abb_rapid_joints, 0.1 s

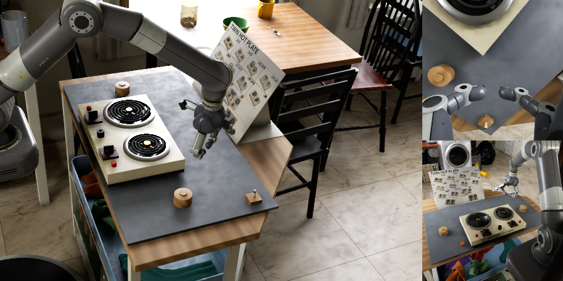R joints 20 37 0 85 -14 70 -76, 642 -189 979, 0 8 -100, 82 57 4, 20, tips 0 -23 158, 30 124 157, 0 20 160, -30 122 159. Torso joints 763. Base. Camera -41 -1405 2050, 40 70 -59, 89 -45 8
MoveAbsJ [19.9,37.4,0.1,85.0,-14.5,69.8,-76.5], vmax, fine, tool0;
g_MoveTo 19.6;
Set_thumb [0.0,-22.6,157.5];
Set_index [30.3,124.4,157.1];
Set_middle [0.0,20.3,160.0];
Set_ring [-30.3,122.1,159.4];
Set_torso [763.5];
Set_base [0.0,0.0,0.0];

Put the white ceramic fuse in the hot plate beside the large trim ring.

MoveAbsJ [22.2,43.0,-0.6,76.4,-15.2,72.2,-78.5], vmax, fine, tool0;
g_MoveTo 19.5;
Set_thumb [0.0,-22.7,157.4];
Set_index [30.3,124.3,157.1];
Set_middle [0.0,20.5,160.0];
Set_ring [-30.3,125.1,156.5];
